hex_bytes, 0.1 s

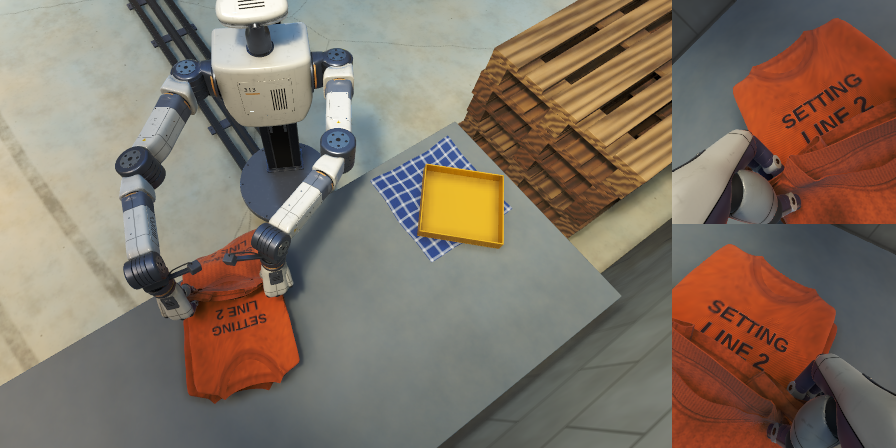R -367 1109 264, 4 91 40, 23 38 -89, 4, tips 14 28 125, 22 45 124, 3 47 126, -13 47 122, -28 49 109. L -170 1109 315, -23 91 33, -24 -39 89, 3, tips 16 -32 126, 22 -51 126, 3 -51 126, -13 -48 122, -28 -49 109. Base. Camera 2006, 2 91 40, 100 -2 0

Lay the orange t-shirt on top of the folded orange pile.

8078467E87C27FF813FFF80080080080080080080080080080080080080080080080C7B57F1859811815FFF800800800800800800800800800800800800800800800800800800
